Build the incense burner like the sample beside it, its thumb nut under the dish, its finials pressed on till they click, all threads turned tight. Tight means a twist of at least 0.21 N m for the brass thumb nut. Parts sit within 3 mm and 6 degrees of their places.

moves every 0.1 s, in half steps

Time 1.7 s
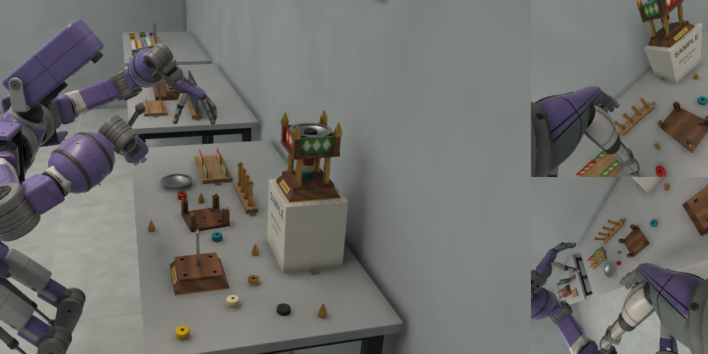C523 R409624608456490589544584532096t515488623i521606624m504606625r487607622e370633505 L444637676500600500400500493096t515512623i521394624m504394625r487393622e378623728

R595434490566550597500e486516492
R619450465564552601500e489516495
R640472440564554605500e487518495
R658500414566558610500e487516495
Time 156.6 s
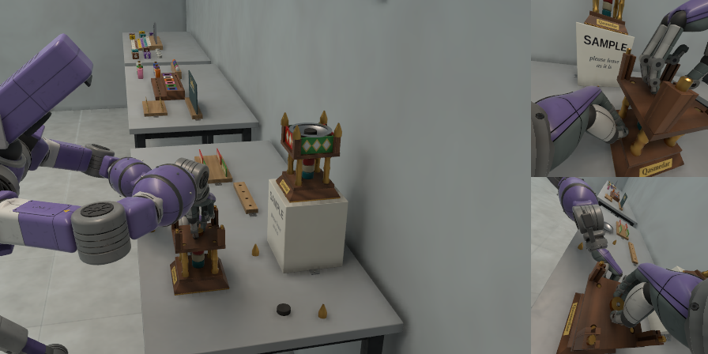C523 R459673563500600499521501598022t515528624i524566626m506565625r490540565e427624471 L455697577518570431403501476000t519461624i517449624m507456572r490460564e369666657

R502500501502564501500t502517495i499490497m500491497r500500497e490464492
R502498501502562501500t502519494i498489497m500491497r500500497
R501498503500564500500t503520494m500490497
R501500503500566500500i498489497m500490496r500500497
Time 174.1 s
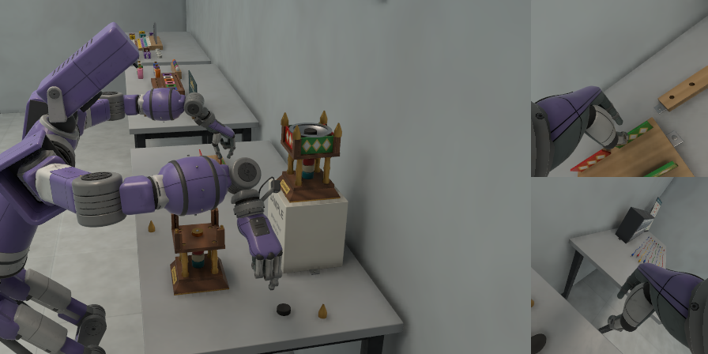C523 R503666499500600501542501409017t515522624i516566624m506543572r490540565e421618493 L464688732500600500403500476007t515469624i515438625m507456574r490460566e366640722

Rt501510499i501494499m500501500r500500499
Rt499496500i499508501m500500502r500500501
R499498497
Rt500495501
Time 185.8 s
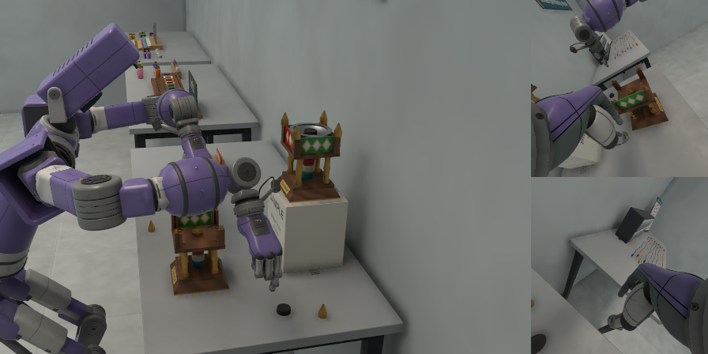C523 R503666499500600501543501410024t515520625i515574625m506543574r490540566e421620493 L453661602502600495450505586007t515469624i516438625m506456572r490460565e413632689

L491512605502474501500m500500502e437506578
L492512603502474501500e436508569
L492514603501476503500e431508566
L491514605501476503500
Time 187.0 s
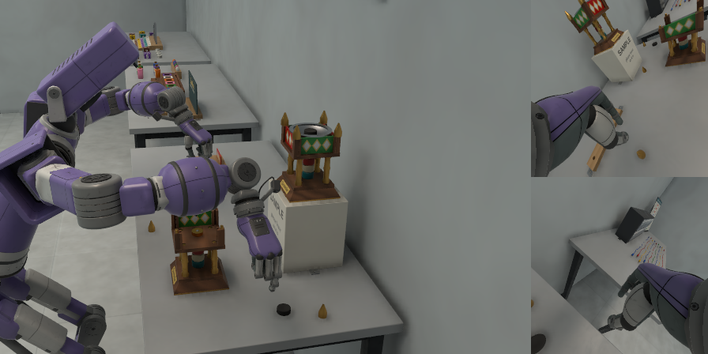C523 R503666499500600501543501409024t515520625i515574625m506543574r490540566e421619493 L447671671502600498411503546007t515469624i516438625m506456574r490460566e365636722

L492518603502474501500
L492518603502476501500
L492520603502476501500
L490520602499474502500
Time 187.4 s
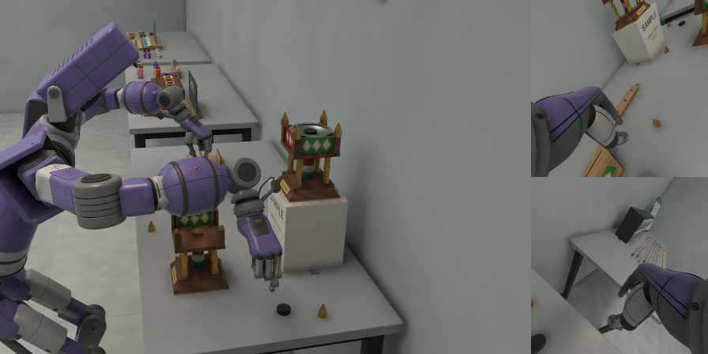C523 R503666499500600501543501409024t515520625i515574625m506543574r490540566e421619493 L446674691502600499405502530007t515469624i516438625m506456574r490460566e353636724

L490518600500476500500
L492520601502476501500
L492520603502476501500
L491520605502476501500
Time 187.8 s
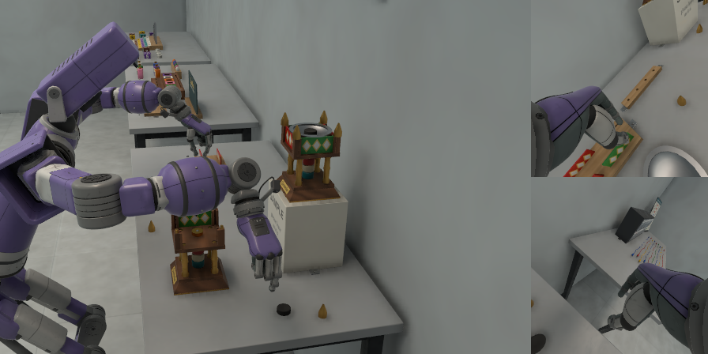C523 R503666499500600501543501409024t515520625i515574625m506543574r490540566e421619493 L444679716501600499401501510007t515469624i516438625m506456574r490460566e346635724

L489522604502474501500
L490522602502474501500
L492522603502474501500
L492520603500476500500
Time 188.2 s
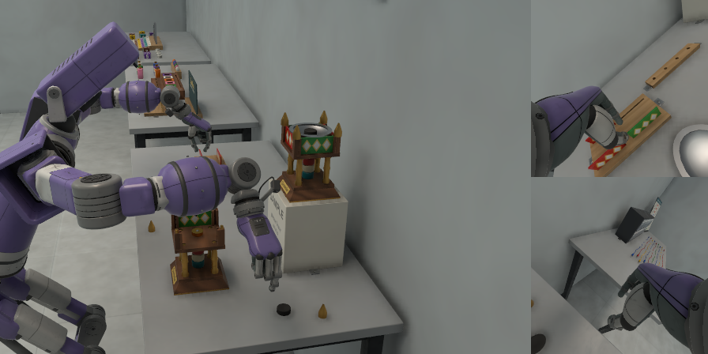C523 R503666499500600501543501409024t515520625i515574625m506543574r490540566e421619493 L442684739501600500400501491007t515469624i516438625m506456574r490460566e344636724

L493520595500478500500
L492518586502480501500e516498503
L495512563502484501500
L496506540502490501500
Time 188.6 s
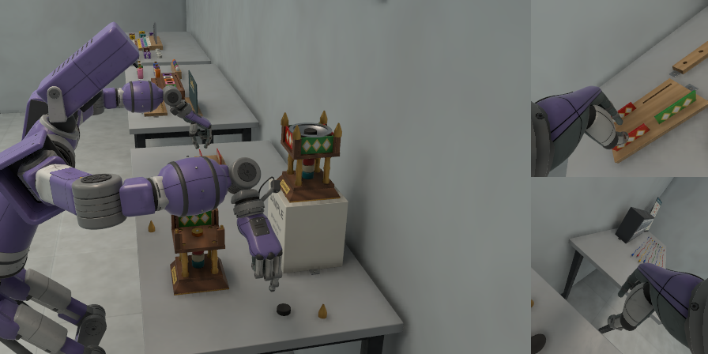C523 R503666499500600501543501409024t515520625i515574625m506543574r490540566e421619493 L440687755500600500403500477007t515469624i516438625m506456574r490460566e348636724

L499506519
L500502504500498500500
hold
hold
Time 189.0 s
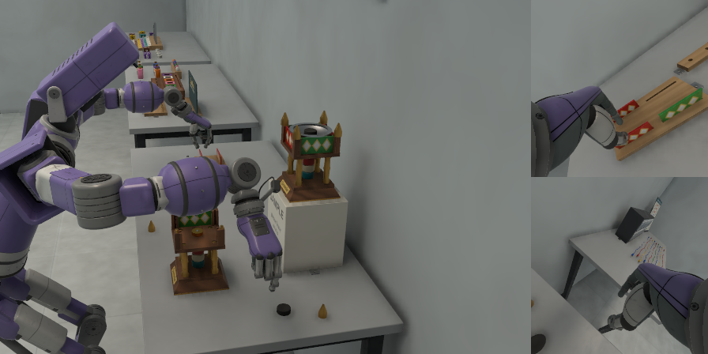C523 R503666499500600501542501409024t515520625i515574625m506543574r490540566e421619493 L440688757500600500403500476007t515469624i516438625m506456574r490460566e348636724

L498512499
L498524499
L498534499
L498538499
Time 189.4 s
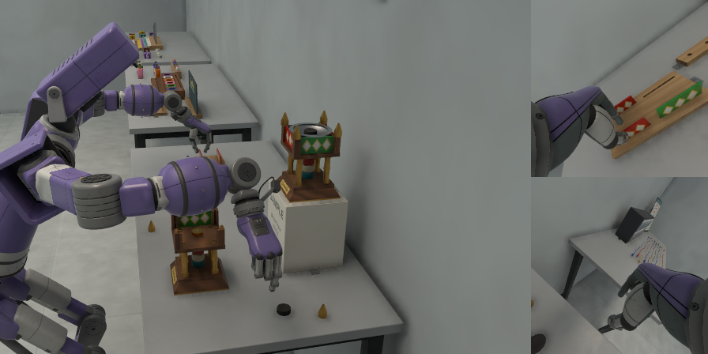C523 R503666499500600501543501409024t515520625i515574625m506543574r490540566e421619493 L440693757500600500403500476007t515469624i516438625m506456574r490460566e348637724

L498534499
L500524500
L500512500
hold
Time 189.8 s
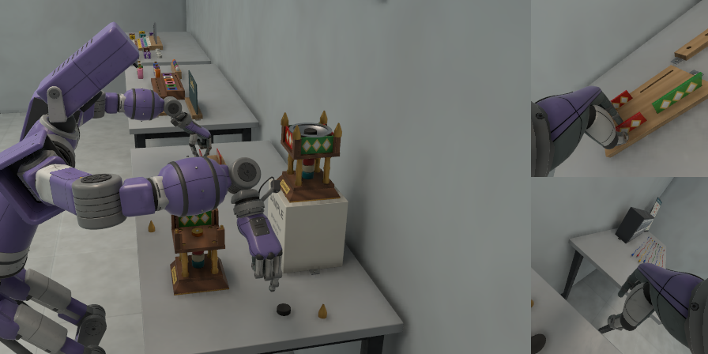C523 R503666499500600501543501409024t515520625i515574625m506543574r490540566e421619493 L440698756500600500403500476007t515469624i516438625m506456574r490460566e349639724

hold
Lt500496500i500503500
hold
Li500503500
Lt500497500i500503500
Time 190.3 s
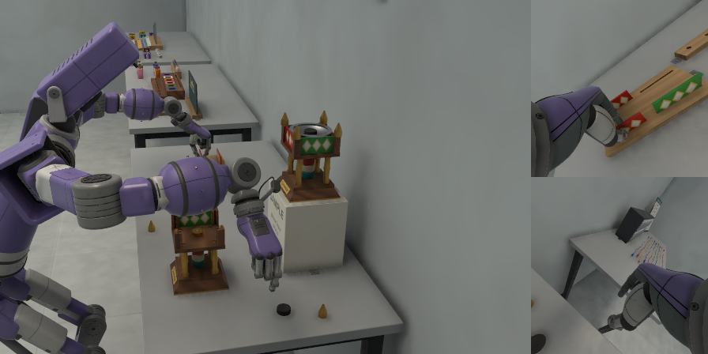C523 R503666499500600501543501409024t515520625i515574625m506543574r490540566e421619493 L440698757500600500403500476002t515465624i516441625m506456574r490460566e349639724

Lt500497500i500503500
Lt500497500i500503500
Lt500497500i500504500
Lt500497500
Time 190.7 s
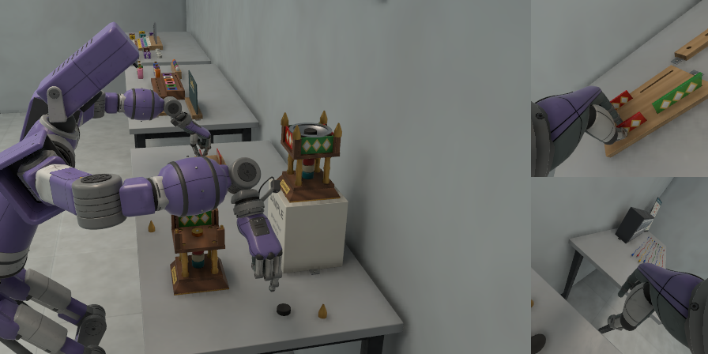C523 R503666499500600501543501409024t515520625i515574625m506543574r490540566e421619493 L440698757500600500403500476000t515462624i516444625m506456574r490460566e349639724

Lt500496500i501504500
Lt500498499i500503499
Lt500494497i501507497m500500498r500500498
Lt501492497i502508497m500500497r500500497
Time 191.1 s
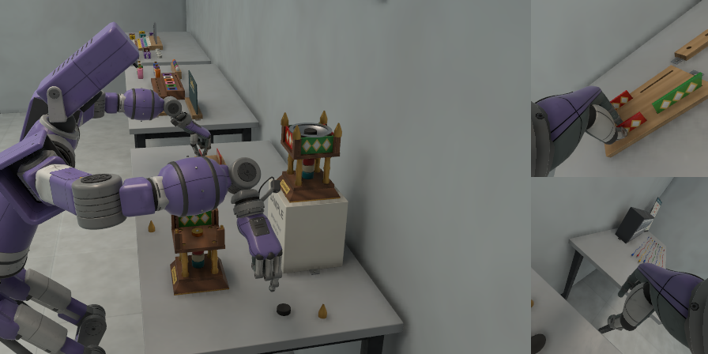C523 R503666499500600501543501409024t515520625i515574625m506543574r490540566e421619493 L440698757500600500403500476000t515461624i516446625m506456573r490460565e349639724

Lt501491497i501508497m500500497r500500497
Lm500500497r500500497
L500498500i501508497m500500497r500500497
L500484500m500500497r500500497
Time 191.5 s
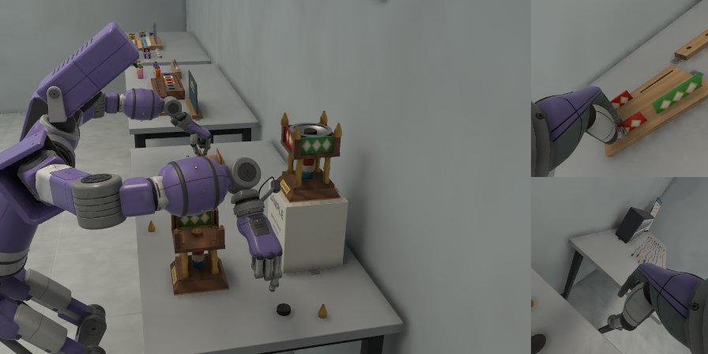C523 R503666499500600501542501409024t515520625i515574625m506543574r490540566e421619493 L440697757500600500403500476000t515460624i516446625m506456569r490460561e349639724

L500464496
L502444479m500500497r500499497
L507432462
L512430440501498498500
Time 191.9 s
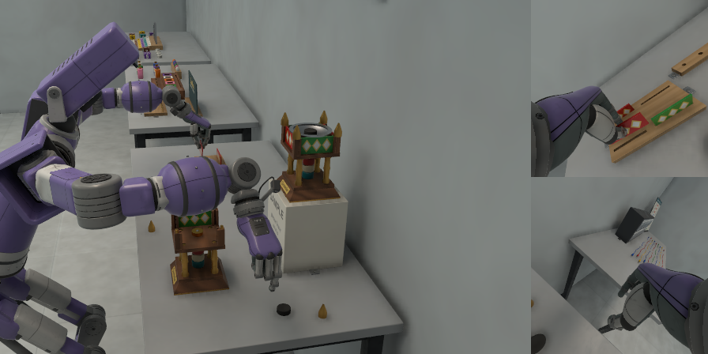C523 R503666499500600501542501409024t515520625i515574625m506543574r490540566e421619493 L441684751500600500403500476000t515460624i516446625m506456566r490459558e346636724

L512438425m500500497r500499498
L514444415
L516452411500500500500
L519456404
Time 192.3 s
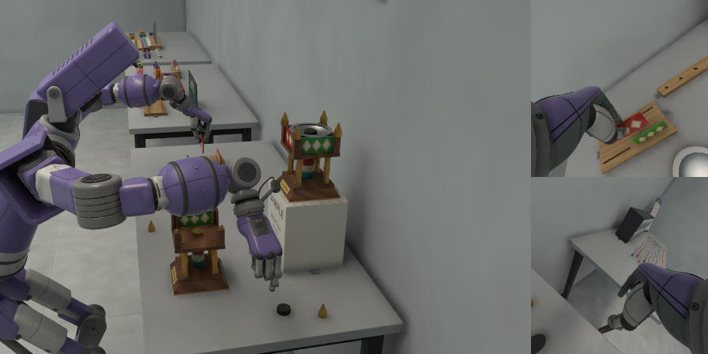C523 R503666499500600501542501409024t515520625i515574625m506543574r490540566e421619493 L444673732501600501403501475000t515460624i516446625m507456563r490458556e345634724

L519462404
L518466401499500497500
L517470403499498497500e532492501
L518470401
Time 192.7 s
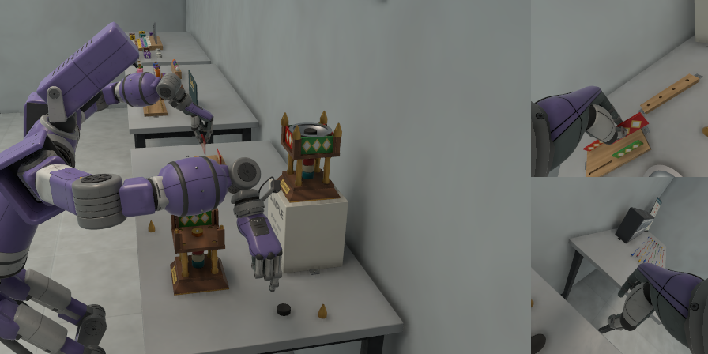C523 R503666499500600501542501409024t515520625i515574625m506543574r490540566e421620493 L447665710502600501404503474000t515460624i516446625m507456563r490458556e350633724

L518472401
L518476401500500500500
L518476401
L516478400498500499500
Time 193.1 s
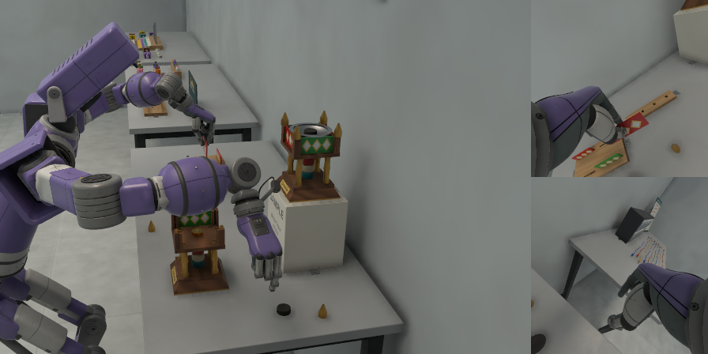C523 R503666499500600501542501409024t515520625i515574625m506543574r490540566e421620493 L451660688503600501404503474000t515460624i516446625m507456563r490458556e363633722

L517480399e576486480
L518480401501498498500
L518480401
L518484399
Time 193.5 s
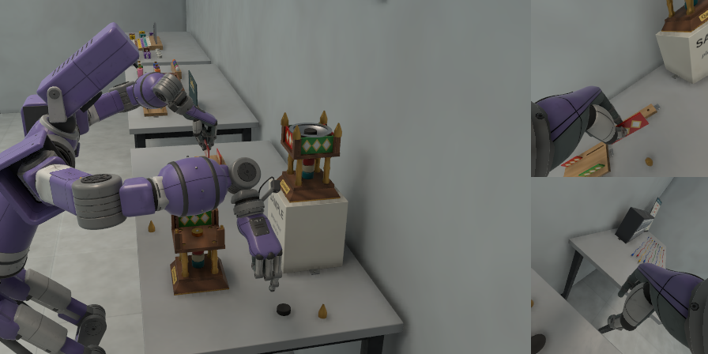C523 R503666499500600501542501409024t515520625i515574625m506543574r490540566e421620493 L455655666504600501404504473000t515460624i516446625m507456563r490458556e381630717

L518486399498500499500
L518486399e582478443
L517484399501500498500e578474439
L517486399e574476433
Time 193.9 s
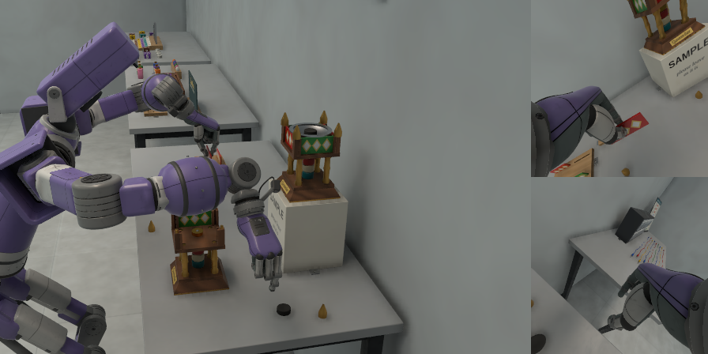C523 R503666499500600501542501409024t515520625i515574625m506543574r490540566e421619493 L458652644505600501404505472000t515460624i516446625m507456563r490458556e399626704

L517488399e570478427
Re502504501 L517490397499498497500e560462423
L517492399e550458421
L516488400e541450418
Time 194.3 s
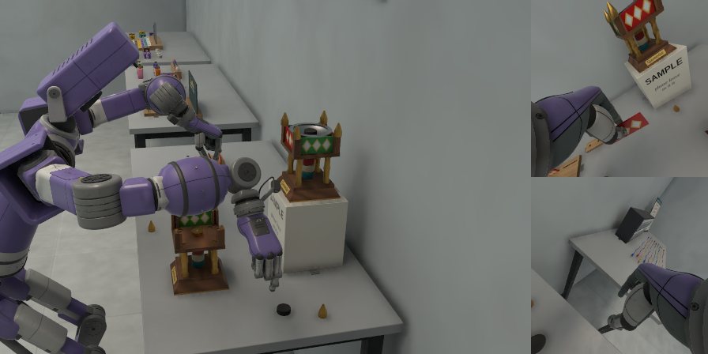C523 R503665499500600501542500409024t515520625i515574625m506543574r490540566e421619493 L462650621506600501404506471000t515460624i516446625m507456563r490458556e413618687

L517492399501500498500e535450411
L518494399e528452408
L519494397e525466404
L517496399499500497500e522480401
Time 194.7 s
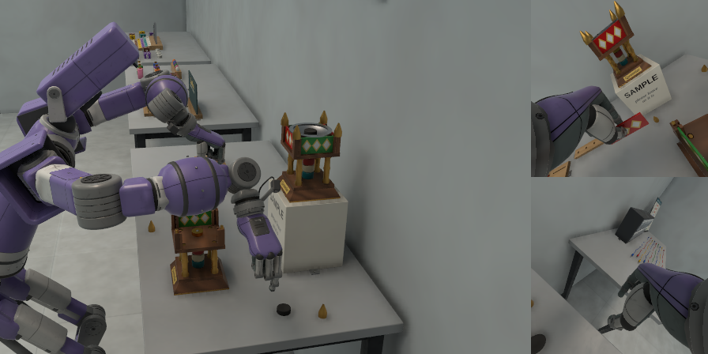C523 R503666499500600501542501409024t515520625i515574625m506543574r490540566e421620493 L466649599506600502404507471000t515460624i516446625m507456563r490458556e420609666

L517500399e514480400
L517502399499498497500e505476396
L517504399e502492397
L516510405499500497500e501506400
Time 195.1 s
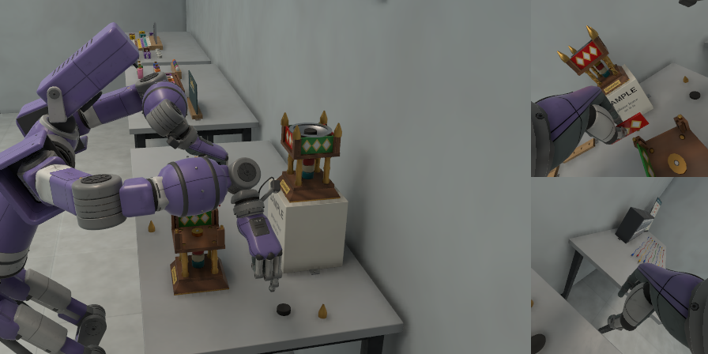C523 R503666499500600501542501409024t515520625i515574625m506543574r490540566e421620493 L470649576507600502405507470000t515460624i516446625m507456563r490458556e421605643

L514516419
L511520444
L506520470
L504514486
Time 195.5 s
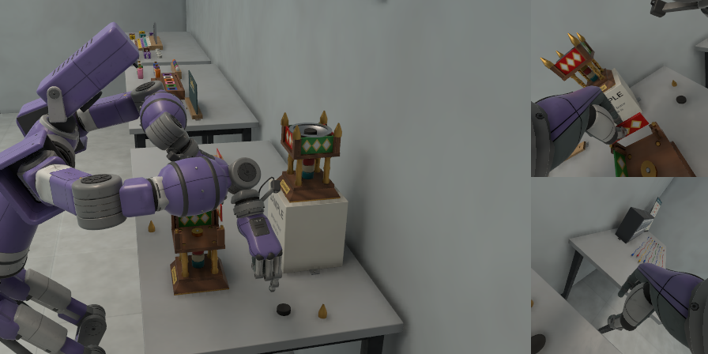C523 R503666499500600501543501409024t515520625i515574625m506543574r490540566e421620493 L472653566508600502405508470000t515460624i516446625m507456563r490458556e421608630

hold
L500500500
hold
hold
Le493480495
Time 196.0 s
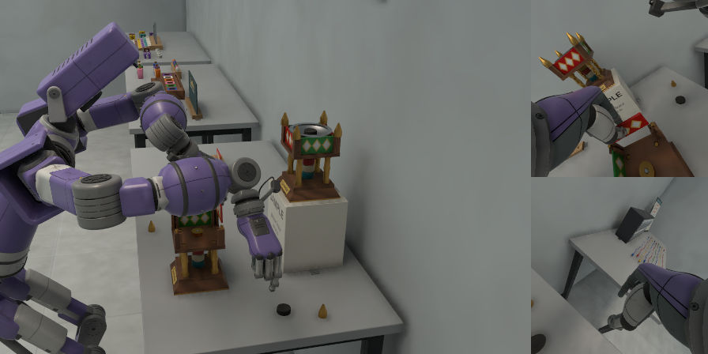C523 R503666499500600501543501409024t515520625i515574625m506543574r490540566e421620493 L472654565508600502405508470000t515460624i516446625m507456563r490458556e421609629

Le483458493
Le480454491
L498500499502500501500e479462487
L497504501506502502500e485474485
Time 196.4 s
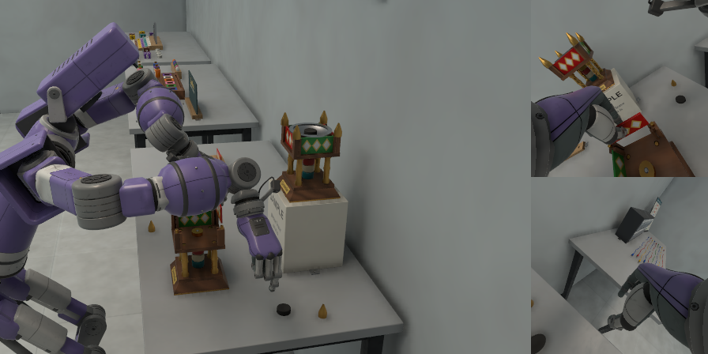C523 R503666499500600501542501409024t515520625i515574625m506543574r490540566e421620493 L471654565508600503405508470000t515460624i516446625m507456563r490458556e417600627

L497506501507504505500e494490484
L497508501508504508500t502492497m500499500r500499500
L500508500507502505500
L502506501
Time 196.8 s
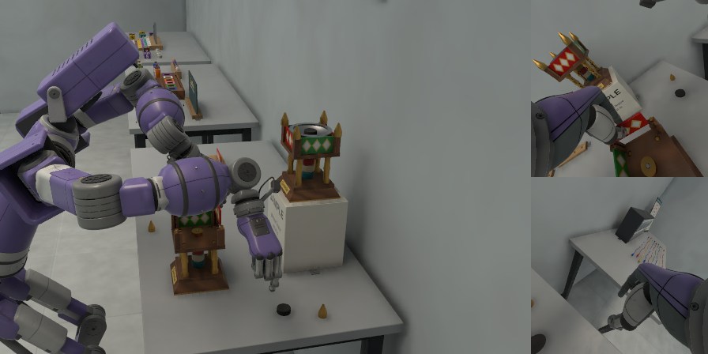C523 R503666499500600501542501409024t515520625i515574625m506543574r490540566e421620493 L471656566504600508404506473000t515460624i516446625m507455563r490457556e416600625

L498504499502500501500
L496502498
L498502499
L502502501502500501500
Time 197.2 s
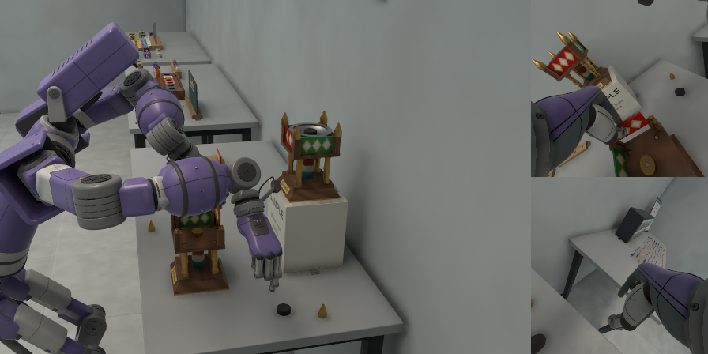C523 R503666499500600501543501409024t515520625i515574625m506543574r490540566e421620493 L471656566504600508404506473000t516460623i516446625m507455563r490457556e416600625

hold
Le504508500
L501500498
hold
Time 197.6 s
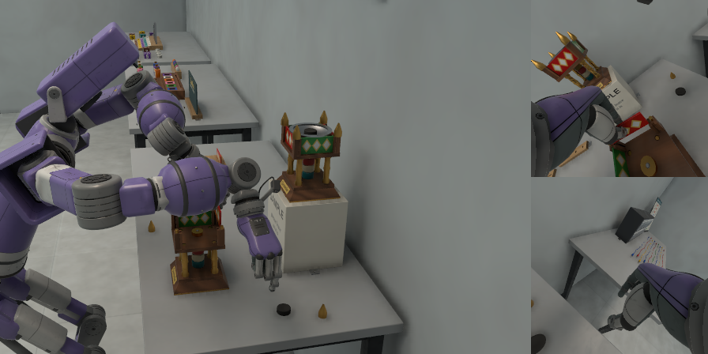C523 R503666499500600501543501409024t515520625i515574625m506543574r490540566e421620493 L471656566503600509404506473000t516460623i516446625m507455563r490457556e416601624

L500500500
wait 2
L501502498499500497500
L499506497497502497500e505506509
L498506499495504496500e511512515
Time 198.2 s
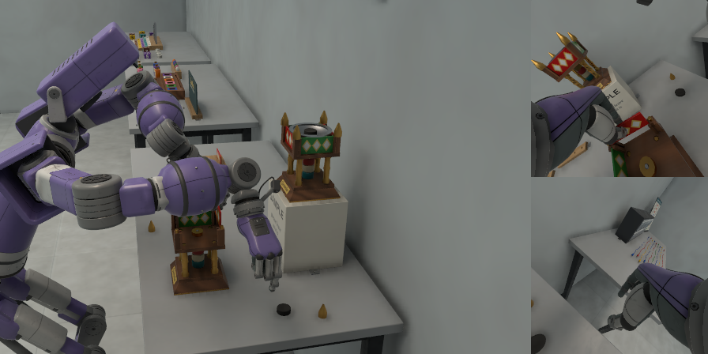C523 R503666499500600501542501409024t515520625i515574625m506543574r490540566e421620493 L471657565505600508404507473000t516460623i516446625m507455563r490457556e417602625

hold
L499502502498498499500e508514508
L498502499497496501500e508518506
L500502500497500501500e508514508
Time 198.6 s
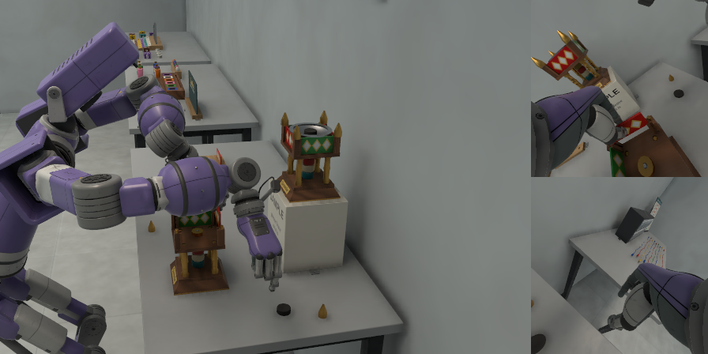C523 R503666499500600501542501409024t515520625i515574625m506543574r490540566e421620493 L471657565506600506404507473000t516460623i516446625m507455563r490457556e419605627

L502502501498504499500e506510511
L501504503494502498500e508512516
L498506504492498499500e509514521
L498504504
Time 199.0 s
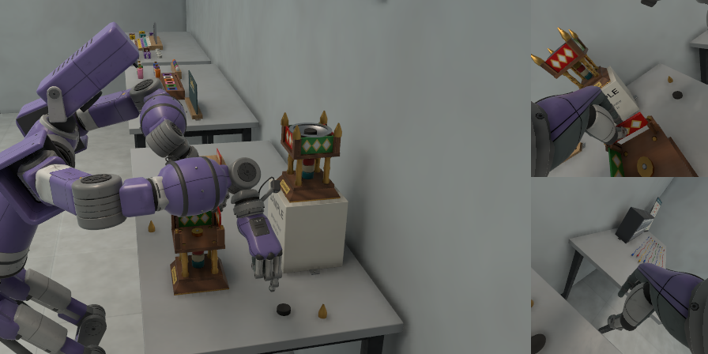C523 R503666499500600501543501409024t515520625i515574625m506543574r490540566e421620493 L471658566507600503404507474000t516460623i516446625m507455563r490457556e421607630

hold
L500500500
hold
L500502500
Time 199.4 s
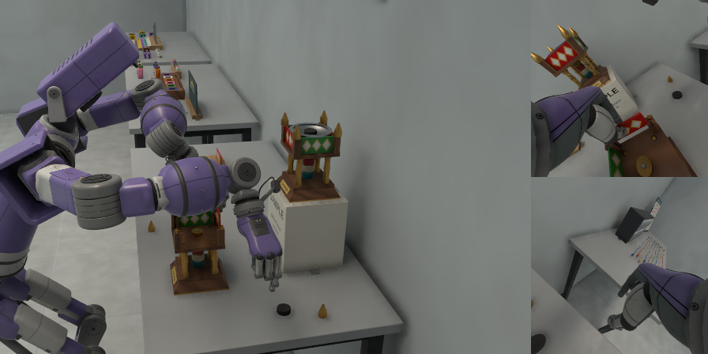C523 R503666499500600501542501409024t515520625i515574625m506543574r490540566e421620493 L471659566507600502404507473000t516460623i516446625m507455563r490457556e421608631

L500512500e506518500
L500522500e510532506
L500530500e509530504
L500534500
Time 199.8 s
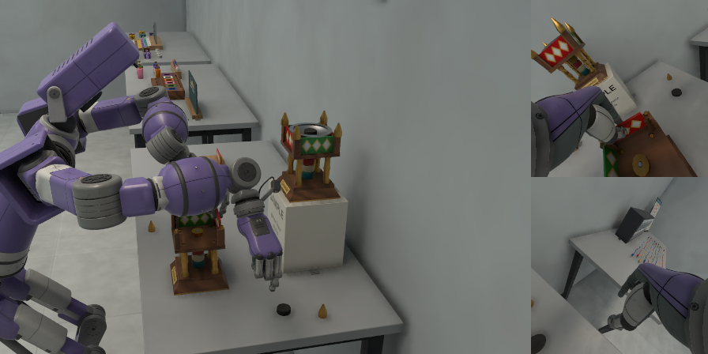C523 R503666499500600501543501409024t515520625i515574625m506543574r490540566e421620493 L471664566507600502404507473000t516460623i516446625m507455563r490457556e422613631

L498530499
L500522500e506522502
L500512500
L500504500
